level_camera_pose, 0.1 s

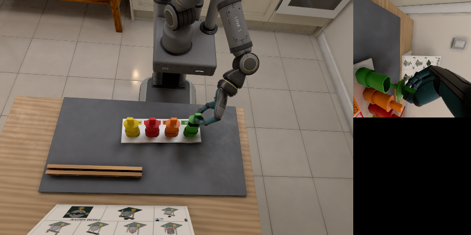R 133 621 307, -75 66 -7, 9 -1 -100, 8, tips 13 28 104, 20 49 105, 5 48 106. Base. Camera 782, 9 90 44, 100 -10 0
R533655327425566493509499400008t500500500i500500500m500500500 B500500500

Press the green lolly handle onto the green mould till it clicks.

R533658327424565492511499401000t501521492i498491496m499490495
